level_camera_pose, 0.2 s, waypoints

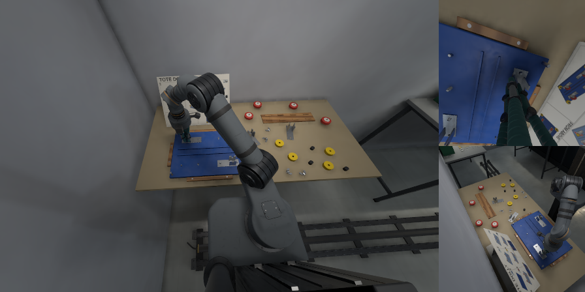R -190 678 511, 0 100 2, -89 -1 45, 9. Base. Camera 734, 0 83 56, 100 0 0
R452670378500600502411499545009 B500500500

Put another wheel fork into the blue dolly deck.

R452670378500600502410500545020
